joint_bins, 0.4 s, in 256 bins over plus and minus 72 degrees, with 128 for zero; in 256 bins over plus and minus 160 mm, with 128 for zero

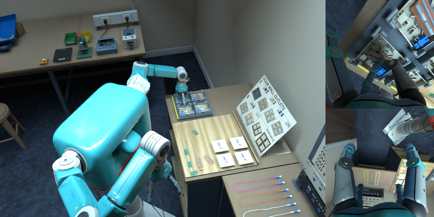R joints 96 53 -49 103 113 -114 -11, 381 -172 1314, 0 0 -100, 0 100 0, 126, tips 0 -73 123, 72 0 123, 0 72 123, -72 0 123. L joints -47 55 30 80 -107 70 -5, 33 726 862, 1 0 -100, 80 60 1, 0, tips 0 5 123, 98 0 107, 0 -6 123, -98 0 107. Torso joints 568. Base. Camera 682 -598 2170, -38 62 -69, 88 47 -7

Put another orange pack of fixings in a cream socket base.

128 128 128 128 128 128 128 255 128 128 128 128 128 128 128 128 128 128 128 128 128 128 128 128 128 128 128 12 128 133 128 128 128 128 128 126 128 126 128 126 128 128 128 128
